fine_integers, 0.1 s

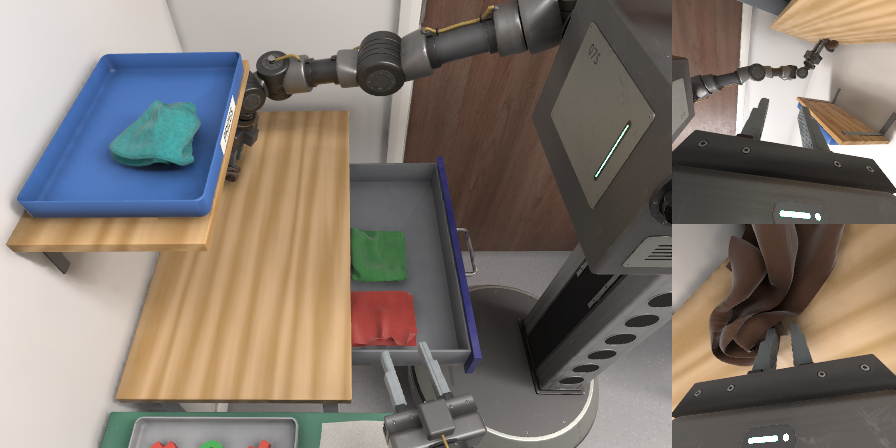R 774 -303 776, 31 1 -95, -34 -93 -12, 19. L 402 291 974, 26 -96 -9, 97 26 0, 42. Base. Camera 477 516 1557, 3 -61 -79, -100 -2 -2
77425,-30277,77647,-29831,5558,-4786,1914,40230,29115,97433,10698,13940,-9788,4191,0,0,0

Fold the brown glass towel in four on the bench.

77456,-29977,77627,-29673,5550,-4871,1618,40246,29115,97416,10695,13940,-9792,4191,-8,0,1
